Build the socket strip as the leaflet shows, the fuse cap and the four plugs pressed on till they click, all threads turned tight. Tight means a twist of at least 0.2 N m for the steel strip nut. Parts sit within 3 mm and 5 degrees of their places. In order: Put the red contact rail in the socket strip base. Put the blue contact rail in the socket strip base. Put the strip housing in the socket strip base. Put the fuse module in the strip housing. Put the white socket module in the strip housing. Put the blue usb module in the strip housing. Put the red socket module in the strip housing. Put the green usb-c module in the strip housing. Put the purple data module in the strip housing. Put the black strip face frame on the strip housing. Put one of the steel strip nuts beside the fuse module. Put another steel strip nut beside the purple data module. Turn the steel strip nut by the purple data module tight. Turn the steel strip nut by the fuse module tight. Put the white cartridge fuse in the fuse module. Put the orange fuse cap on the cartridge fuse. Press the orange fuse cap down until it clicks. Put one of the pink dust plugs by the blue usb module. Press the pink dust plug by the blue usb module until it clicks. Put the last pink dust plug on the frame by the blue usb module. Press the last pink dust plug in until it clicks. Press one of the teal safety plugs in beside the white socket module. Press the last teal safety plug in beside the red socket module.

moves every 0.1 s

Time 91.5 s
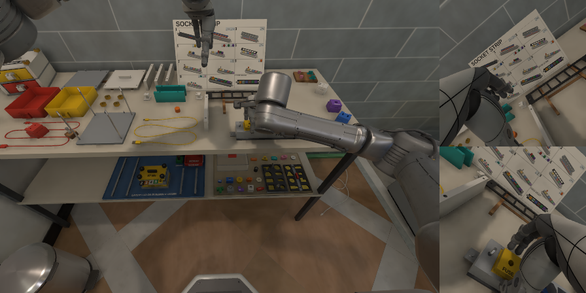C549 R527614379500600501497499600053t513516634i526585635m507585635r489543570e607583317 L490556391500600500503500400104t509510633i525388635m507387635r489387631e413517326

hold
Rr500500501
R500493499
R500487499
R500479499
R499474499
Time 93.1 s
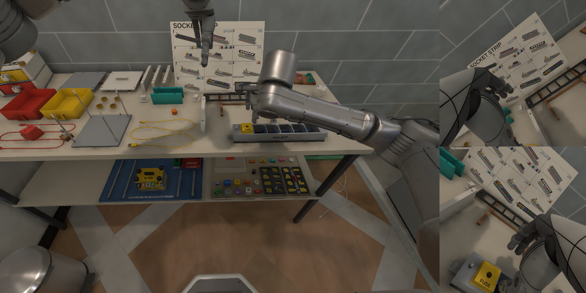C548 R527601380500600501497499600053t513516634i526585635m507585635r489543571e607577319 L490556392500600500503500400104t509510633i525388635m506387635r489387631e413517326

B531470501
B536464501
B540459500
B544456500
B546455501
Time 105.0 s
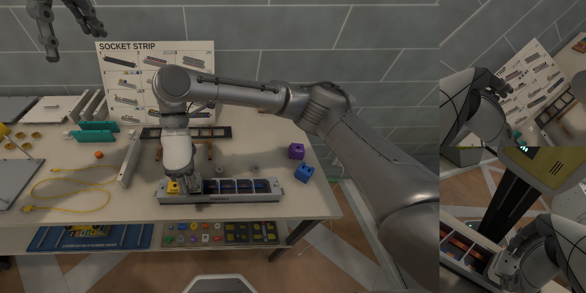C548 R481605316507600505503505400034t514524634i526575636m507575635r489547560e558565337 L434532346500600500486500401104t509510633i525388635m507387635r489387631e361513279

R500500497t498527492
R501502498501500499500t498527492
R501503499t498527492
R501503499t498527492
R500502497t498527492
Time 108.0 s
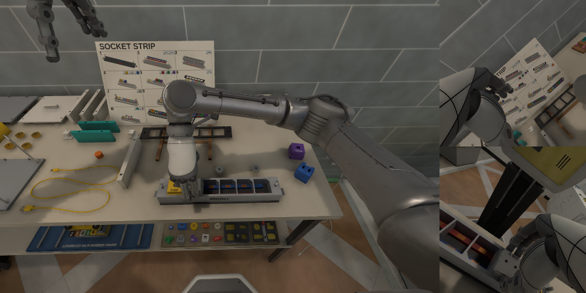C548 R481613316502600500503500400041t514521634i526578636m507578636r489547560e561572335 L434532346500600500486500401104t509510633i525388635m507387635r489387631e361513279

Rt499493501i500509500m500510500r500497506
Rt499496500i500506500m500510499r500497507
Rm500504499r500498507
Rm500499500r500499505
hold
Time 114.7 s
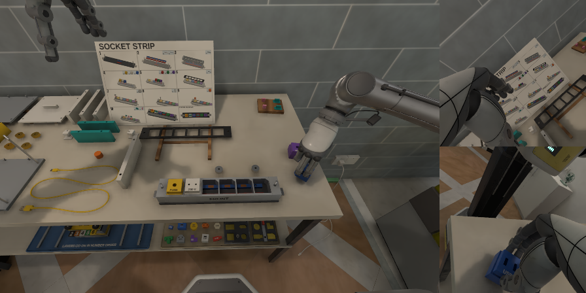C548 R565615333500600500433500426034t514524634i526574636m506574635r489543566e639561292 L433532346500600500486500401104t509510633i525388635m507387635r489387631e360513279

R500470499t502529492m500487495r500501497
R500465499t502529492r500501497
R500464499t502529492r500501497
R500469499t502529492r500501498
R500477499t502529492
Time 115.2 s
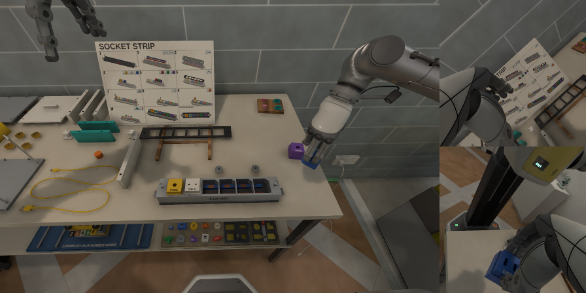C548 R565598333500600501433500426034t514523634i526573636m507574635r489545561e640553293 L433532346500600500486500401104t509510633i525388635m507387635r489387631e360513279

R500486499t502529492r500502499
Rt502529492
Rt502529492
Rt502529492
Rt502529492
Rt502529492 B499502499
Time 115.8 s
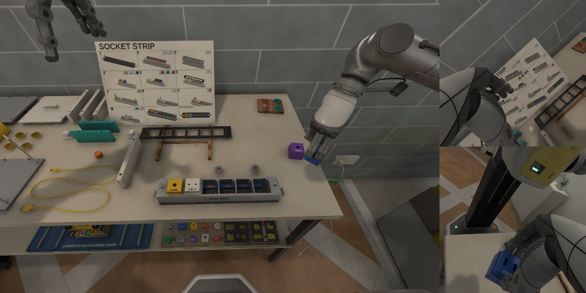C548 R565594333500600500433500426034t514523634i526573636m507574635r489547560e640552293 L433532346500600500486500401104t509510633i525388635m507387635r489387631e360513279

Rt502529492 B495506495
Rt502529492 B490512490
Rt502529492 L498498497501500500500 B485519485
Rt502529492 B480526480
Rt502529492 B475533476
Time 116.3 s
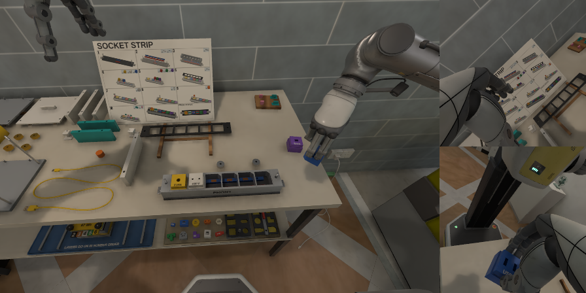C549 R565594332499600500433500426034t514523634i526573636m507574635r489547560e639551292 L433532345500600500486500401104t509510633i525388635m507387635r489387631e359512278

Rt502529491 L498500498 B471538472
R498498499500500499500t502529491 B468542468
Rt502529492 B465546465
Rt502529492 B462550462
Rt502529492 B460553460
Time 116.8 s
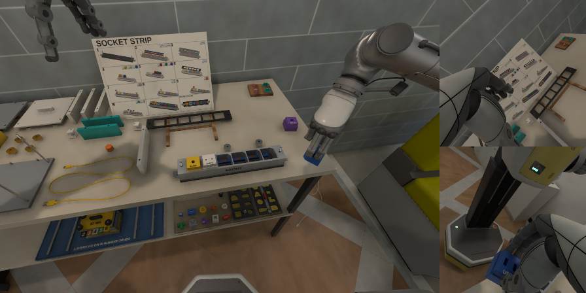C549 R565594333500600500433500426034t514523634i526573636m507574635r489547560e639551293 L433532345500600500486500401104t509510633i525388635m507387635r489387631e359513278

Rt502529491 B459554459
Rt502529491 B459555459
Rt502529492 B459555458
Rt502529492 B460555458
Rt502529492 B461553460
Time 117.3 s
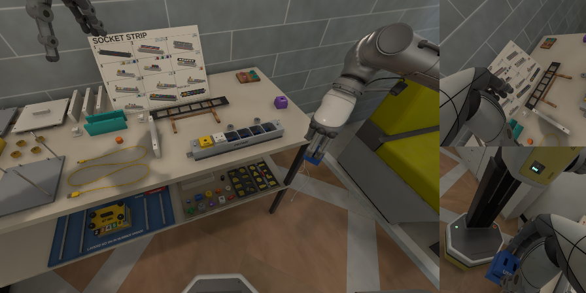C548 R565594333500600500433500426034t514524634i526573636m507574635r489547560e638552289 L433532346500600500486500401104t509510633i525388635m507387635r489387631e358513279

Rt502529492 B462550462
Rt502529491 B464547465
Rt502529491 B468543468
Rt502529491 B472538471
Rt502529492 B475532475
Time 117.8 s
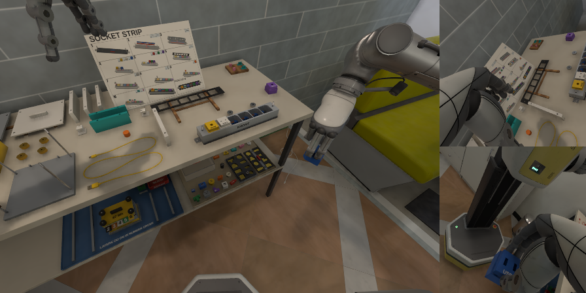C548 R566594333500600501433501426034t514524634i526573636m507574635r489547560e639552291 L433532346500600500486500401104t509510633i525388635m507387635r489387631e359513280

Rt502529492 B479526480
Rt502529492 B484520485
Rt502529492i498485496 B490513490
Rt502529491 B495507495
Rt502529491
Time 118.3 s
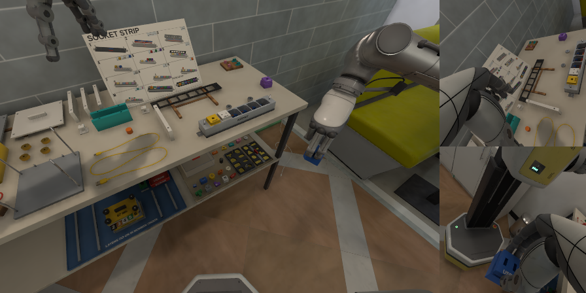C548 R566594333501600501433501426034t514524634i526573636m507574635r489547560e640552294 L433532346500600500486500401104t509510633i525388635m507387635r489387631e361513280

Rt502529492
Rt502529492
Rt502529492
Rt502529492
Rt502529492
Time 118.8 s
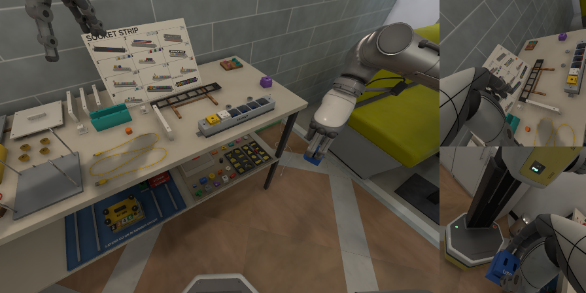C548 R565594333500600500433500426034t514524634i526574636m507574635r489547560e639551293 L433532346500600500486500401104t509510633i525388635m507387635r489387631e360513279

Rt502529492
Rt502529491
Rt502529491
Rt502529492
R496499504500504500500t502529492
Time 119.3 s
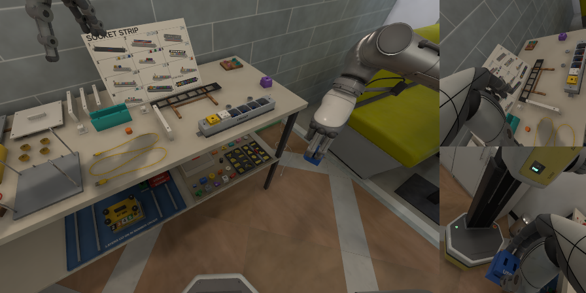C548 R565594333500600500433500426034t514524634i526574636m507574635r489547560e639551293 L433532346500600500486500401104t509510633i525388635m507387635r489387631e360513279

R490499512500510500500t502529492
R486499518500515500500t502529492
R483499520500517500500t502529492
R482499521501518500500t502529491
R482499521501519501500t502529491
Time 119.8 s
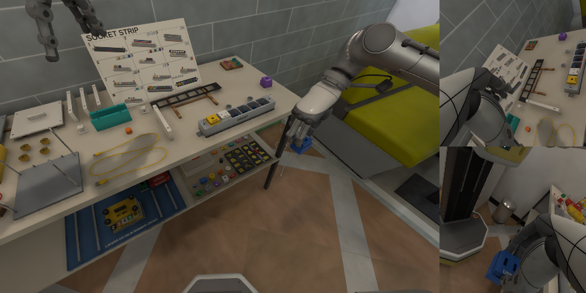C548 R557594344501600500414500449034t514524634i526574636m507574635r489547560e636553298 L433532346500600500486500401104t509510633i525388635m507387635r489387631e360513279

R482499521501519501500t502529492
R482499522501519500500t501529492
R482499522501519500500t501529492
R482499522501519501500t501529491
R482499522501519501500t501529491
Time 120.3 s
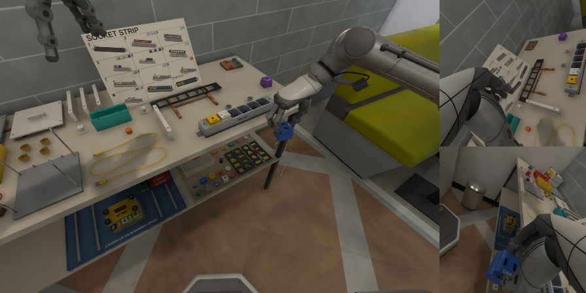C548 R547594357500600499401500483034t514524634i526574636m507574635r489547560e632555303 L433532346500600500486500401104t509510633i525388635m507387635r489387631e360513279

R482499522501519501500t501529492e492498510
R483499521501519500500t501529492e491500510
R483498521501518500500t501529492e490502511
R482499522501518501500t501529491
R482499522501519500500t501529491
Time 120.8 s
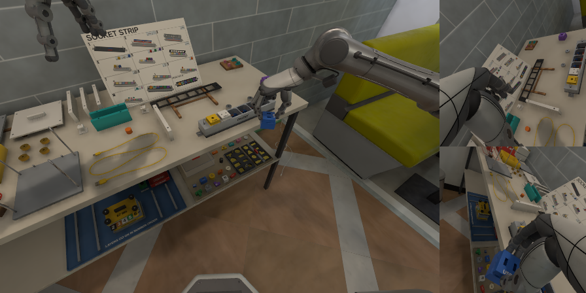C548 R537594370500600499402500518034t514524634i526574636m507574635r489547560e627555309 L433532346500600500486500401104t509510633i525388635m507387635r489387631e360513279

R482498522502519500500t501529491
R482499521502519500500t501529492
R482499521501519500500t501529492
R482499522501519501500t501529492
R483499522501519501500t501529492
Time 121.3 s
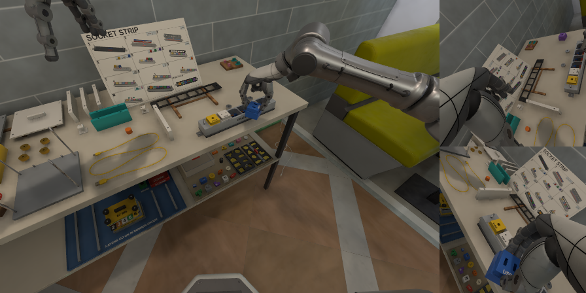C548 R527594382500600500415500552034t514524634i526574636m507574635r489547560e619556316 L433532345500600500486500401104t509510633i525388635m507387635r489387631e360512278

R483499521501519500500t501529491
R482500521501519500500t501529491
R482499522502518500500t501529491
R483499522501518499500t501529492
R483500521501519500500t501529492
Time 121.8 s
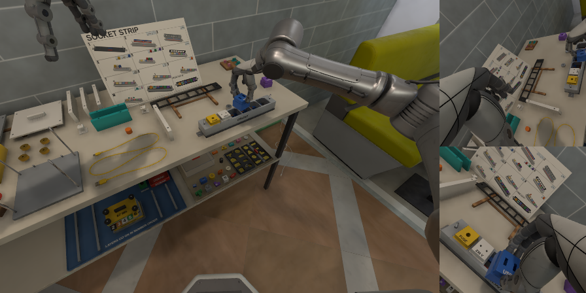C549 R517594395500600500438500578034t514524634i526574636m507574635r489547560e607558324 L433532345500600500486500401104t509510633i525388635m507387635r489387631e360512278

R484507518501517500500t501529492
R489518513501512500500t501529491
R494524508501507500500t501529491
R499523502t501529491
R501515499t501529492
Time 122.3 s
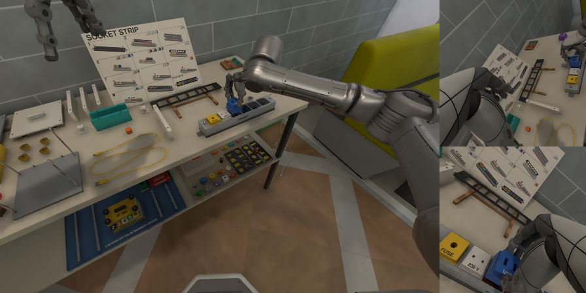C549 R513604400500600500451500587034t514524634i526574636m507574635r489547560e599565328 L433532345500600500486500401104t509510633i525388635m507387635r489387631e360512278

Rt501529492
Rt501529492
Rt501529491
Rt501529491
Rt501529491
Rt501529492
R502499499t501529492
Rt501529492
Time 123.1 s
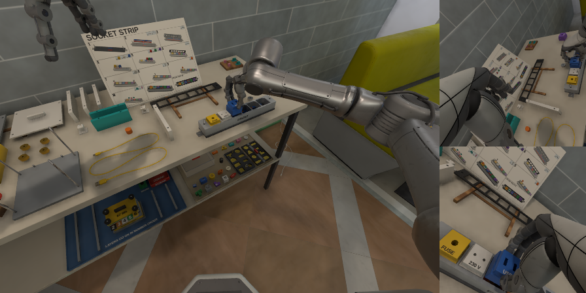C549 R513605400500600501451500587034t514524634i526574636m507574635r489547560e599566327 L433532345500600500486500401104t509510633i525388635m507387635r489387631e360512278

Rt501529491
Rt501529491
Rt501529491
R500498498501500500500t501529492
R500498497504501499500t501529492
R501499496507501498500t501529492
R501499496508500498500t501529491
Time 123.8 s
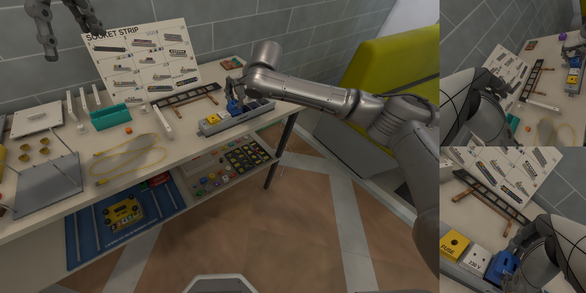C549 R513605400502600506452495587034t514524634i526574636m507574635r489547560e600567327 L433532345500600500486500401104t509510633i525388635m507387635r489387631e360512278

R500499496507500498500t501529491e501502499
R500501497t501529491
R500502498t501529492
R501504499t501529492
R501503499t501529492
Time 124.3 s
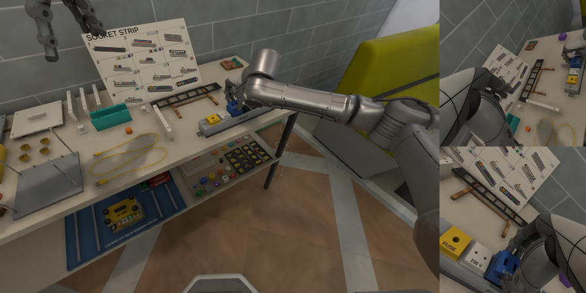C549 R513606399503599512452491587034t514524634i526574636m507574635r489547560e601569326 L433532345500600500486500401104t509510633i525388635m507387635r489387631e360513278

R500501497t501529491
R500500495t501529491
Rt501529491
Rt501529492
R501502500498500501500t501529492m499486495
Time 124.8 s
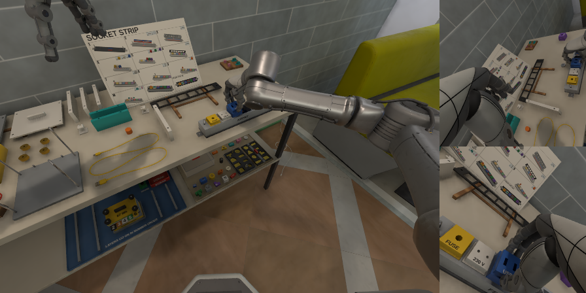C549 R513607398503599512451491587034t514524634i526574636m507574635r489547560e601569326 L433532345500600500486500401104t509510633i525388635m507387635r489387631e360513278

R501503501496500501500t501529492
R501504502494500501500t501529492
R502504502494500502500t501529491
R502505503495500502500t501529491
R502505502496500501500t501529491
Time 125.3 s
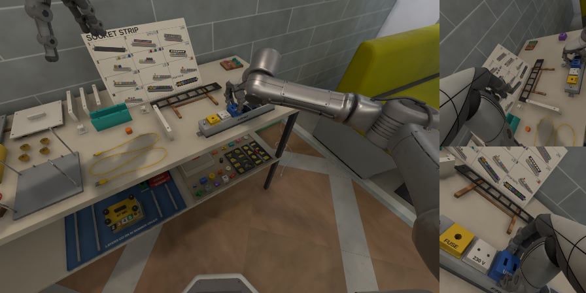C549 R513610400501600503451498587034t514524634i526574636m507574635r489547560e600569327 L433532345500600500486500401104t509510633i525388635m507387635r489387631e360513278

R501504501t501529491
R500504500t501529492
R501505499500501500500t501529492
R501505499t501529491
Rt501529491
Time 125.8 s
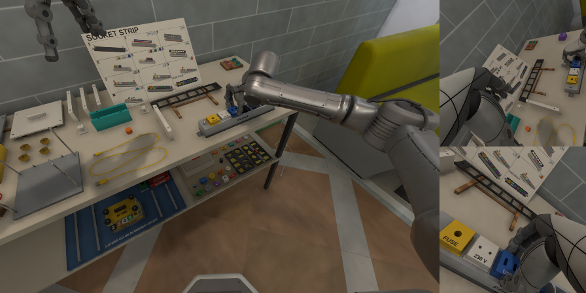C549 R514613400501600501452500588034t514524634i526574636m507574635r489547560e599570327 L433532345500600500486500401104t509510633i525388635m507387635r489387631e360513278

Rt501529491
R501499499t501529491
Rt501529492
Rt500521495i499490498m499490497
Rt500506499i500497499m500497499
Rt500499500i500501500m500501500
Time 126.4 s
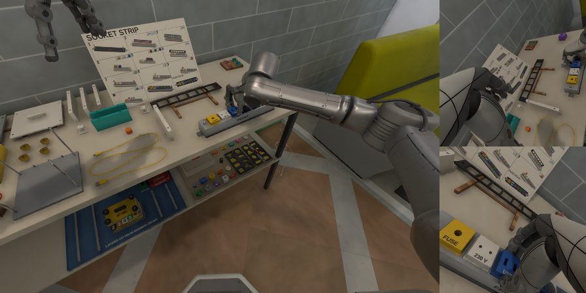C549 R514613400501600501452500588035t514523634i527574636m507575636r489547560e599570327 L433532345500600500486500401104t509510633i525388635m507387635r489387631e360513278

hold
Ri500501500m500501500
Rt500500499i500501500
Rt500497500i500503500m500503500
Rt499494500i499508500m500507500r500498503
Rt499493500i499509500m500508500r500497507
Rt500497500r500497507
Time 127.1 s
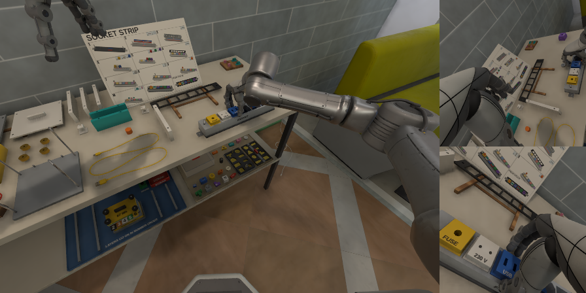C549 R514613400501600501452500588051t513516634i526583636m507583636r489545564e599570327 L433532345500600500486500401104t509510633i525388635m507387635r489387631e360513278

Rr500499506
Rt500501500r500500504
Rt500501500r500500503
hold
R501497499
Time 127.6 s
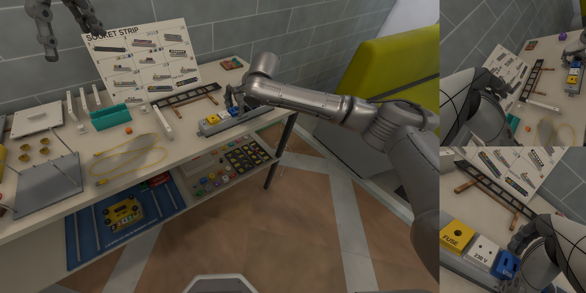C549 R514613400501600501452500588053t513516634i526585636m507585636r489543571e599570327 L433532345500600500486500401104t509510633i525388635m507387635r489387631e360513278

R501490499
R500481499
R500472499
R501466499
R501463499e500477504
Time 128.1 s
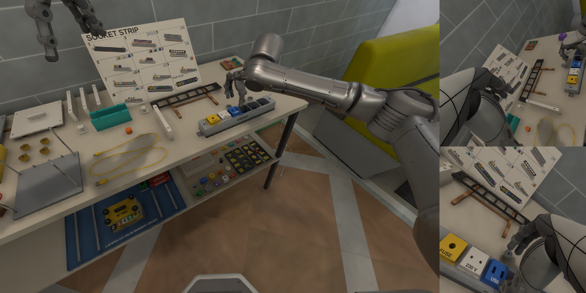C549 R514600400501600501452500588053t513516634i526585636m507585636r489543571e599564328 L433532345500600500486500401104t509510633i525388635m507387635r489387631e360513278

R501463498
R500463499
R500466499
R501474499
R501482499
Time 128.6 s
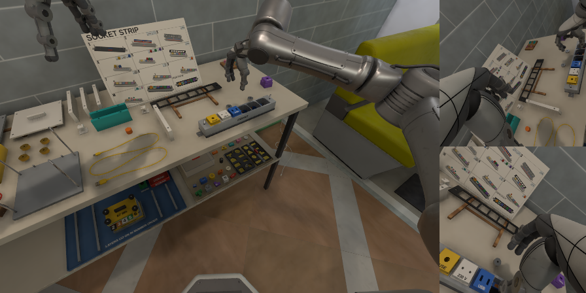C548 R513583400501600501452500588053t513516634i526585636m507585636r489543571e598553330 L433532345500600500486500401104t509510633i525388635m507387635r489387631e360512278

R501490499
hold
hold
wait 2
B500500503
B502499509
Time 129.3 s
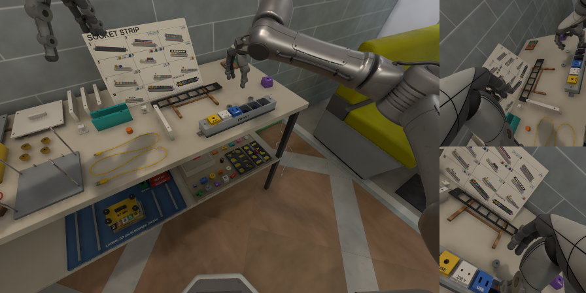C549 R513582400501600501452500588053t513516634i526585636m507585636r489543571e598552329 L433532345500600500486500401104t509510633i525388635m507387635r489387631e360512279

B504498519
B505498528
B507498537
B509497545
B510496553
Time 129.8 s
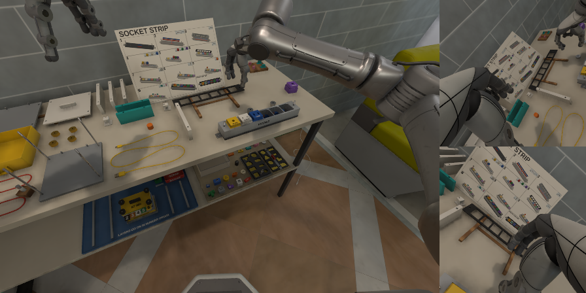C549 R513582400501600501452500588053t513516634i526585636m507585636r489543571e600552327 L433532345500600500486500401104t509510633i525388635m507387635r489387631e361512281

B511496560
B512496566
B513496570
B514495574
B515495577
